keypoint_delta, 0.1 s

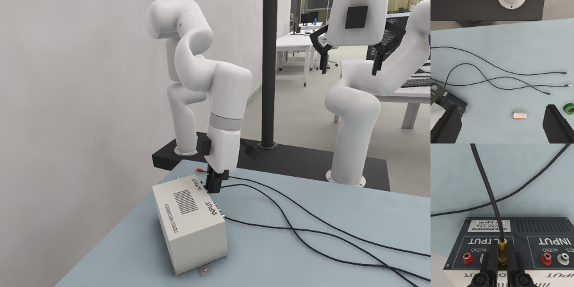R -31 368 527, -24 97 -10, 38 0 -93, 10. L 281 118 563, 0 100 0, 89 0 -46, 89. Camera 1283, -3 44 90, 100 7 0

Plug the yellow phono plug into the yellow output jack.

R500501500494500514506500486 L500500500
